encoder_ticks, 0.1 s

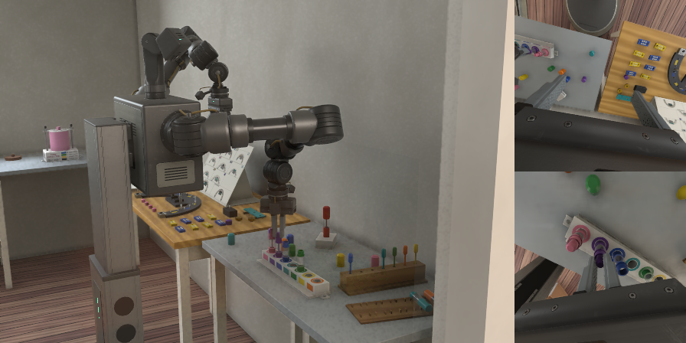R joints 95 22 -117 126 -67 -11 -34, 390 -167 116, 0 0 -100, 71 -71 0, 12. L joints 137 28 -94 138 -69 41 -154, 331 159 421, 0 0 -100, 0 100 0, 110. Torso joints 845. Base. Camera -492 -1811 734, 43 88 -21, 90 -44 -2
3128,2299,717,3486,1290,1922,1660,12,3605,2366,978,3613,1268,2511,298,110,845,0,0,2048

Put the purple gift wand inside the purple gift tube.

3127,2300,717,3486,1291,1922,1659,25,3605,2366,978,3612,1268,2511,297,110,845,0,0,2048
